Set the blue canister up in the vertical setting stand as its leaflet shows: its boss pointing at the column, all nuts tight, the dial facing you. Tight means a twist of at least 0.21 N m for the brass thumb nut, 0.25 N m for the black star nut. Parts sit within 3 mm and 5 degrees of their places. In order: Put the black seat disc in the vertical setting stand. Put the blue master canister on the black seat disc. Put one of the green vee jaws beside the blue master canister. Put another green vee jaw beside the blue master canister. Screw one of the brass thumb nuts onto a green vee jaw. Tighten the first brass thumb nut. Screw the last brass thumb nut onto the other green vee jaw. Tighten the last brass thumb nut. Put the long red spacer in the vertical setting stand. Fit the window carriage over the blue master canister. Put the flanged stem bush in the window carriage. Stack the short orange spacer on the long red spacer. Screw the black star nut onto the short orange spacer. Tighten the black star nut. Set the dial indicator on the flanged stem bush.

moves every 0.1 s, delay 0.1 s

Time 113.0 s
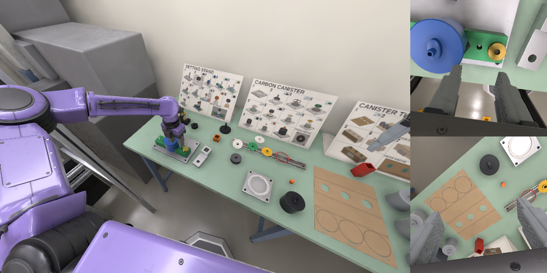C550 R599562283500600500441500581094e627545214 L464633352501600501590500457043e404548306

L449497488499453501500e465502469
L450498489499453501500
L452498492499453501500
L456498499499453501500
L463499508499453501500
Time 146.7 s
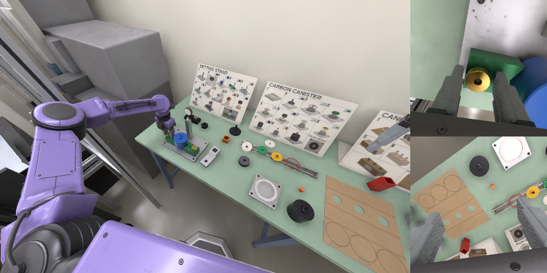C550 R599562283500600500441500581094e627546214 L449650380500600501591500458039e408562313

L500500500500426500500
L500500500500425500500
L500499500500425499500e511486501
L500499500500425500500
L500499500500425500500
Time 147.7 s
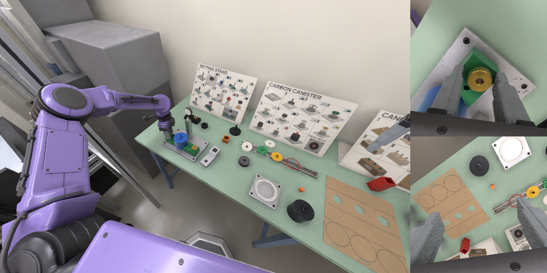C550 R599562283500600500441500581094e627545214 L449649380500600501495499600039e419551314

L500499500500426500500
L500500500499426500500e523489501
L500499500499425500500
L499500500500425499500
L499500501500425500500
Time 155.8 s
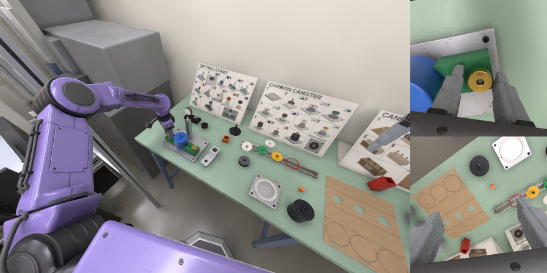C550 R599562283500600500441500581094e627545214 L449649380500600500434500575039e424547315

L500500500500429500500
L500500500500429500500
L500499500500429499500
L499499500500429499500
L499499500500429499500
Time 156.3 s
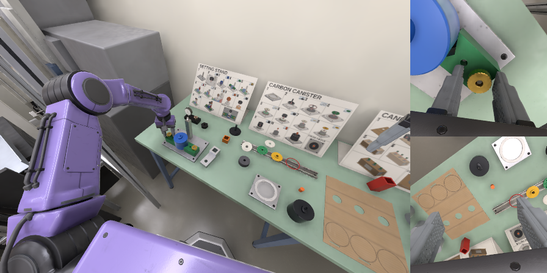C550 R599562283500600500441500581094e627545214 L449650380500600500401500486039e434543315

L499500500500429500500
L500500501500433500500e522498499
L500500500500442500500
L500500500500457500500
L500500500500474500500
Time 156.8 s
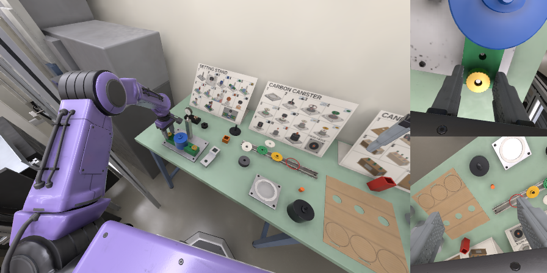C550 R599562283500600500441500581094e627545214 L449649380500600501454501411039e443542314

hold
hold
hold
hold
L500500500500501500480
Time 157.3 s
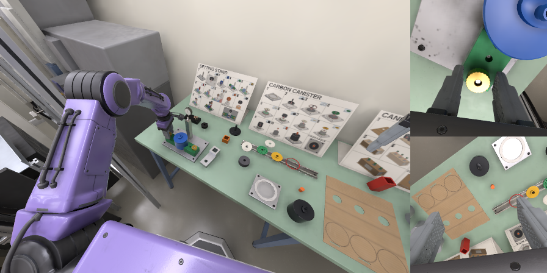C550 R599562283500600500441500581094e627545214 L449649380500600501475501403039e445542314

hold
hold
hold
L500500499500502500500
L500500499500513500500
L500500499500527500500
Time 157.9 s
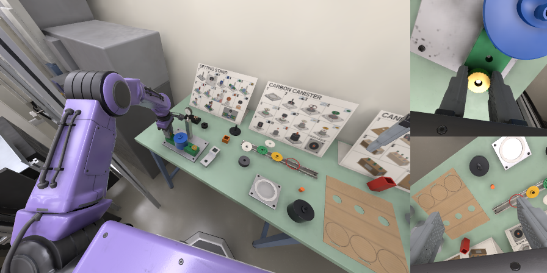C550 R599562283500600500441500581094e627545214 L449649380500600501474501403029e445542314

L500500499500544500500
L500500499500557500500
L500500500500566500500
L500500500500569500500
L500500500500570500500
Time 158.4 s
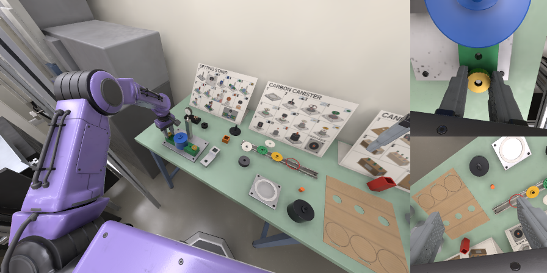C550 R599562283500600500441500581094e627545214 L449649380500600501425501434029e439542315

L500500500500570501500e473508501
L500499500500571501500
L501499500500571501500
L501499500500571501500
L501499500500570501500
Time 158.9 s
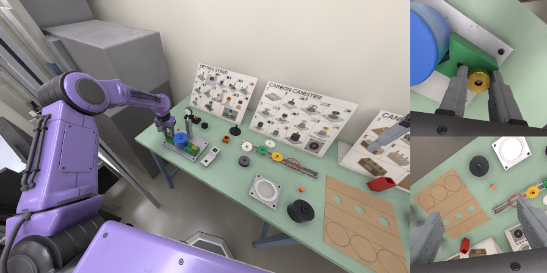C550 R599562283500600500441500581094e627545214 L449649380500600500403500525029e429545315

L501499500500570500500
L501499500500571500500
L502499500501571500500e479515500
L502499500501571500500
L502499499501570500500
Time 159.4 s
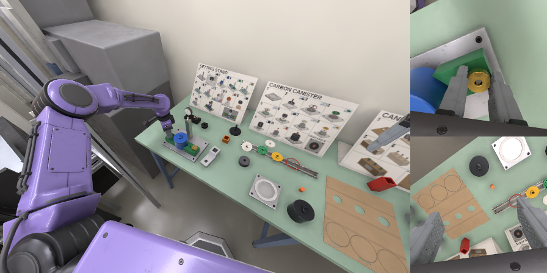C550 R599562283500600500441500581094e627545214 L449649380500600500468500595029e421550314

L502499499500571500500
L502499499500571500500
L502499499500571500500e484516498
L502499498500570500500
L502499498500570500500
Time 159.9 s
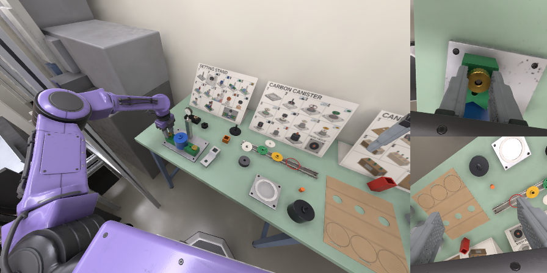C550 R599562283500600500441500581094e627545214 L449649380500600500561500579029e414555314

L502499498500571500500
L501499498500570500500
L501499498500562500500
L501499498500552500500e492512499
L501499498500534500500
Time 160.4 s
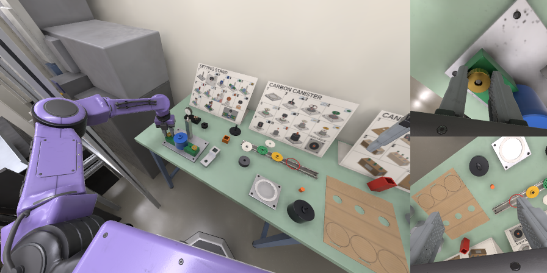C550 R599562283500600500441500581094e627545214 L449650380500600501600500496029e410560313

L501499498500519500500
hold
hold
hold
hold
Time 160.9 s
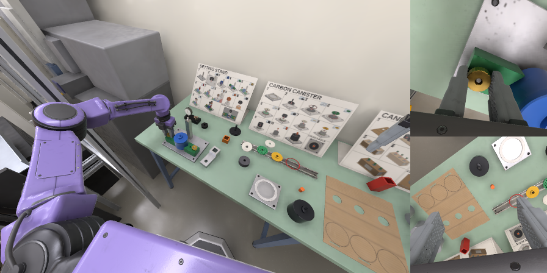C550 R599562283500600500441500581094e627546214 L449650380500600501595500468029e408563313

L501499499500501500510
hold
hold
hold
L499497500
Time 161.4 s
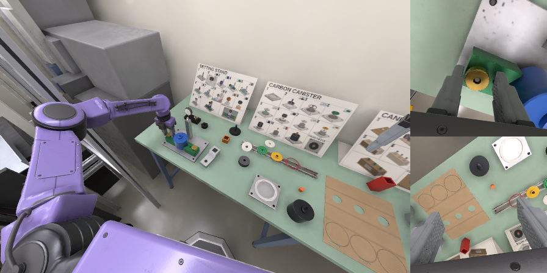C550 R599562283500600500441500581094e627546214 L449649380500600501594500467039e408563313

L499491500
L502480502
L506467505502501499500
L514456511504502499500
L523449517506503498500
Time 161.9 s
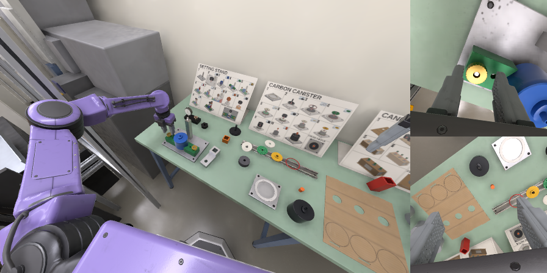C550 R599562283500600500441500581094e627546214 L450643381501600502594500466039e408561313

L530447523508504497500
L535448527509505496500
L536450528510505496500
L536453527510505496500
L531460523509504496500
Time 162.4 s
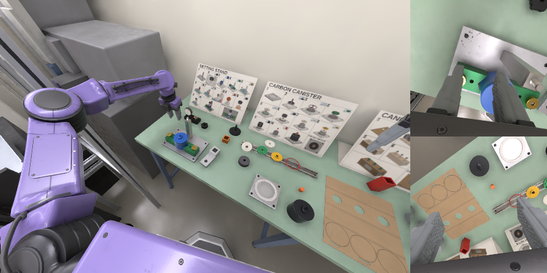C550 R599562283500600500441500581094e627546214 L462622390505599513592500461039e414554313

L523470517506503497500
L514481511504502498500
hold
hold
hold
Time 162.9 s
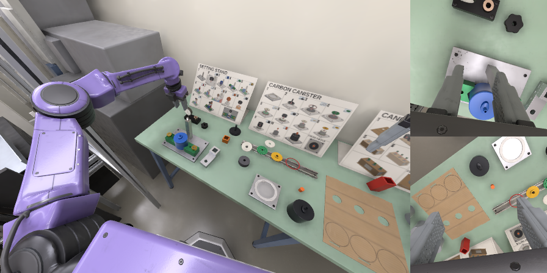C550 R599562283500600500441500581094e627546214 L470612396509598519591500458039e420551315

L500500500
hold
B500500499
B501500496
B502500489
B503500480
L502500500 B504500471
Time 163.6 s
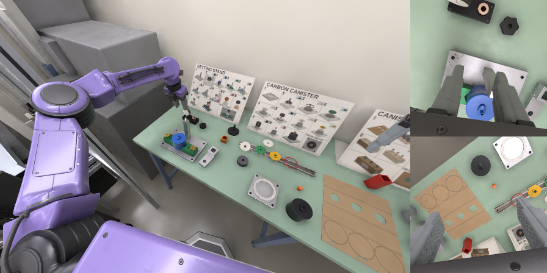C550 R599562283500600500441500581094e628546215 L470612396509598520591500458039e419551314

R502500499 B505500464
B507500457
R501500499 L502500500 B508500450
Le500504501 B509500443
B509499437
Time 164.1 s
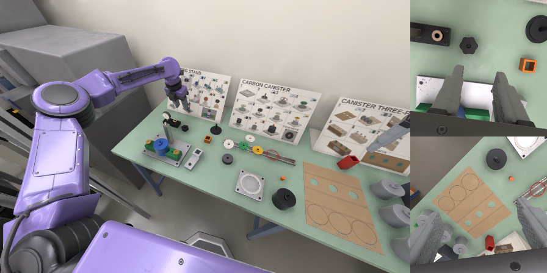C550 R599562283500600500441500581094e627546216 L470612396509598520591500458039e418551313

R501500499 B510499432
B511499428
L501499500 B512499424
L501499500 B512499420
B512499418
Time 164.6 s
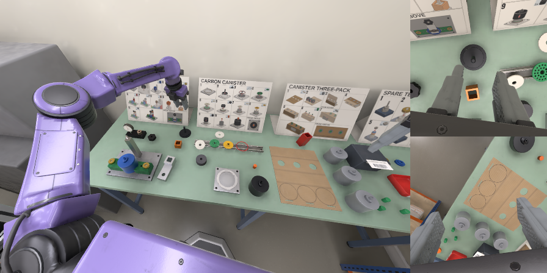C550 R599562283500600500441500581094e627545217 L470612396509598520591500458039e417551312

B512499417
B512499417
B512499417
B512499418
B512498420
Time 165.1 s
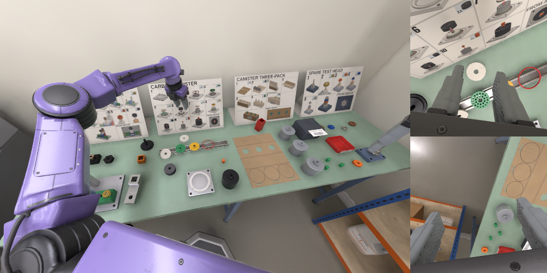C550 R599562283500600500441500581094e627546217 L471612396509598520591500458039e417551312

B511498424
B510499429
B509499434
B509499438
B508499444
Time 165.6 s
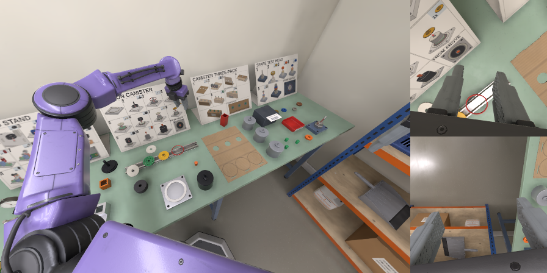C550 R599562283500600500441500581094e627546216 L470612396509598520591500458039e418551313

L499500500 B507499451
B506499458
R499500500 B505499466
L498500499 B503499474
B502499482
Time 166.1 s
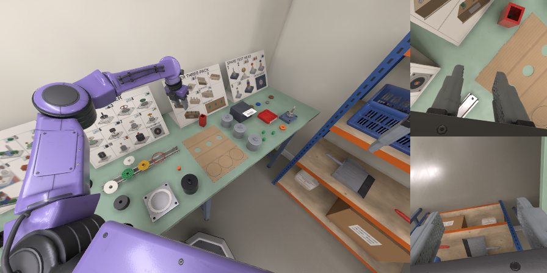C550 R599562283500600500441500581094e627546214 L470612396509598520591500458039e420551315

R498499501 L497500499 B501499490
hold
hold
hold
hold
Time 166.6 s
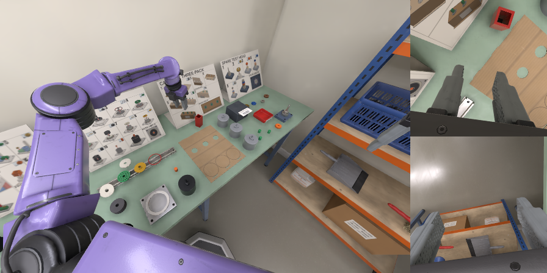C550 R599562283500600500441500581094e627545214 L470612396509598520591500458039e420551315

hold
L504503503501501500500 B500500500
L509507507503501499500
L519515515505502497500
L528523523508503496500
